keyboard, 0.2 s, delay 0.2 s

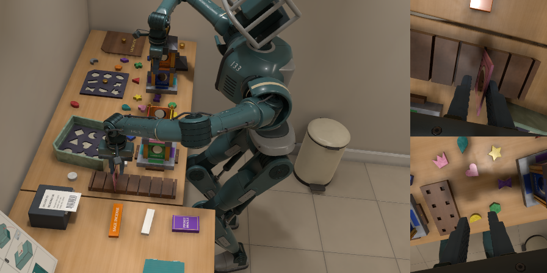R -78 1008 1484, 0 100 1, 3 -1 100, 26. L -171 1147 1049, 1 100 -1, -100 1 3, 21. Base. Camera 1223, 8 67 74, 99 -12 0

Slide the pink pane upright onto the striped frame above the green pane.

L> x21
